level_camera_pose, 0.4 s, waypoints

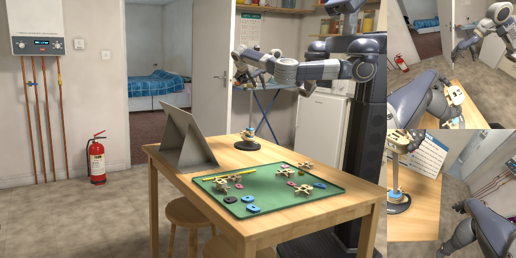R 380 237 1939, 0 100 0, -100 0 -5, 96, tips 15 -12 123, 21 106 124, 4 106 125, -13 107 122, -28 104 102. L 313 183 1712, 54 82 16, 30 -1 -95, 31, tips 16 -15 124, 15 -77 126, 6 -45 63, -10 -43 56, -22 -42 50. Base. Camera 1275, 0 25 97, 100 -1 0
R595559735500600500400500495096t500500500i500500500m500500500r500500500l500500500 L578546678554582516530499405031t500500500i500500500m500500500r500500500l500500500 B500500500

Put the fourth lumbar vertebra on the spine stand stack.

L579583678554582516530499405016t501481497i502518497
